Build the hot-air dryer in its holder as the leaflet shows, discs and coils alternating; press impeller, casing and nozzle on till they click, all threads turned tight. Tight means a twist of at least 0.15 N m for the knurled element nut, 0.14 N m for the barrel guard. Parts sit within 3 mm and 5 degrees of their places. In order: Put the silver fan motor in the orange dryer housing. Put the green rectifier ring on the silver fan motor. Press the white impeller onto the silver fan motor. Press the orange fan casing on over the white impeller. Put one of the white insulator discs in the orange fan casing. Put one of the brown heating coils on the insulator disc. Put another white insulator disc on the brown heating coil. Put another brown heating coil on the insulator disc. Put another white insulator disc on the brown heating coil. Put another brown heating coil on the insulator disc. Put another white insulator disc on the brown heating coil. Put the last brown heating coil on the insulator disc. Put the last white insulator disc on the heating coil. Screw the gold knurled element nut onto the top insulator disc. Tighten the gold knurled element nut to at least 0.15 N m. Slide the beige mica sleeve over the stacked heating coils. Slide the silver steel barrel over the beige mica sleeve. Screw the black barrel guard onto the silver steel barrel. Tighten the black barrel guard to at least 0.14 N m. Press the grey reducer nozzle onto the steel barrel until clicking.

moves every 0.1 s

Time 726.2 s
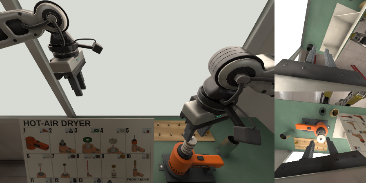C537 R543573296500600501404500470033e610525272 L451558329500600500508500400028e392519291 E509537

R532492524500507500500
R537510529500509500500
R536523528500510500500
R534531527500510500500e509512489
R533534526500510500500
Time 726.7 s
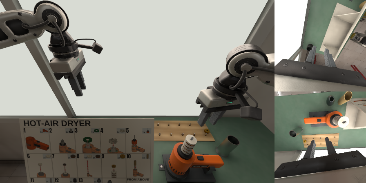C537 R561580310500600500401500487033e616530264 L451559329500600500508500400028e392519291 E509537

R533536526500510499500
R532537525501510499500
R530537525501510500500
R530537524501510500500
R530538524501510500500
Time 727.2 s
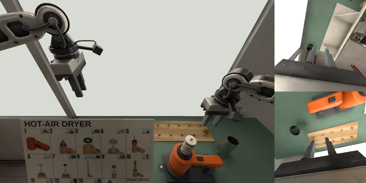C537 R579600323500600500400500506033e617538263 L451559329500600500508500400028e392519291 E509537

R529539523501510500500
R527540522500510500500
R525539521500510499500
R518535516501510499500
R511528510501510500500
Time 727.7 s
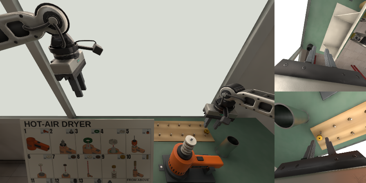C537 R593621334501600499403501525033e612547267 L451559329500600500508500400028e392519291 E509537

R504516505501506500500
hold
hold
R500500500
R500502500
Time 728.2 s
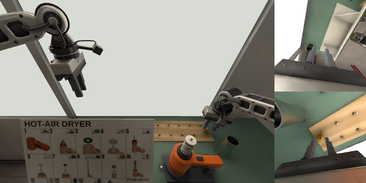C537 R594625335501600500405500530033e611549268 L451559329500600500508500400028e392519291 E509537

R500514500
R500524500
R500519500
R500508500
R499502500
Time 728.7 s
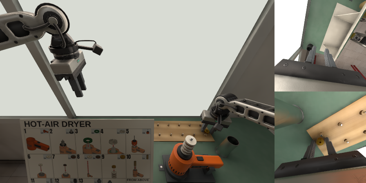C537 R594632335500600500405500530033e609552269 L451559329500600500508500400028e392519291 E509537

R500501500
hold
R500500500500500500496
hold
R500500500500500500496
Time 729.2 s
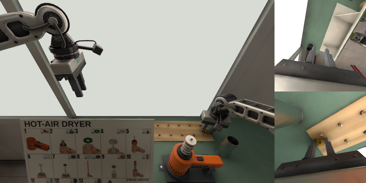C537 R594632335501600500405500530025e609552269 L451559329500600500508500400028e392519291 E509537

hold
R500500500500500500496
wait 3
R499485499500500500496
R497469498500499500500
R493458495500495500500
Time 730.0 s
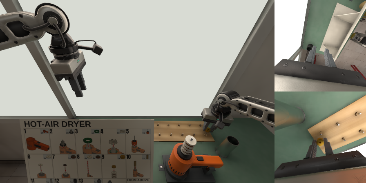C537 R593626335501600501404500529024e611549268 L451559329500600500508500400028e392519291 E509537

R488456490500489500500
R483456487500485500500
R479457484499484500500
R476460481499483500500
R474462479499483501500
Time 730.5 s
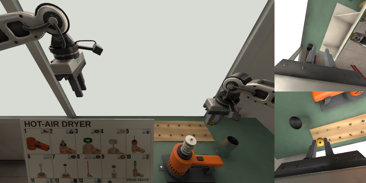C537 R584603328501600501400501503024e616540263 L451559329500600500508500400028e392519291 E509537

R472464478499483501500
R470466477499483500500
R469468477499483500500
R469468476500483500500
R468470475500483500500
